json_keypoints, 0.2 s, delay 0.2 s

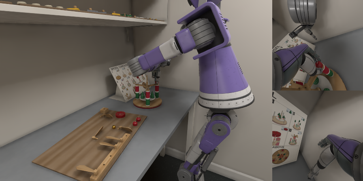R 490 -400 172, 27 -32 -91, 59 -69 42, 96, tips 15 -12 123, 21 106 124, 4 106 125, -13 107 122. L 384 -167 156, 2 -2 -100, -52 85 -3, 21, tips 16 -29 124, 24 -65 126, 6 -65 125, -10 -40 65. Base. Camera -135 899 501, 53 -78 -33, -84 -54 -4
{"right": {"points": [457.7, -361.0, 280.7, 455.8, -359.6, 147.4, 524.0, -439.9, 196.1], "thumb": [14.9, -12.1, 123.0], "index": [21.1, 105.7, 124.2], "middle": [4.0, 106.3, 125.3], "ring": [-12.5, 106.7, 121.6]}, "left": {"points": [381.1, -164.5, 275.8, 372.8, -149.8, 155.2, 394.3, -185.2, 156.5], "thumb": [15.6, -28.6, 124.5], "index": [24.2, -64.6, 125.6], "middle": [6.5, -65.5, 125.4], "ring": [-9.9, -40.3, 65.3]}, "base": [0.0, 0.0, 0.000]}

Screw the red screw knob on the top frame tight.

{"right": {"points": [457.7, -361.0, 280.8, 455.8, -359.6, 147.5, 524.0, -439.9, 196.2], "thumb": [14.9, -12.0, 123.1], "index": [21.1, 105.6, 124.2], "ring": [-12.6, 106.7, 121.6]}, "left": {"points": [381.7, -165.0, 275.4, 378.4, -157.0, 155.1, 389.3, -179.2, 155.8], "thumb": [18.5, -56.4, 114.0], "index": [21.4, -49.3, 120.4], "middle": [5.4, -51.1, 119.1], "ring": [-9.9, -40.3, 61.0]}, "base": [-0.1, 0.2, 0.000]}
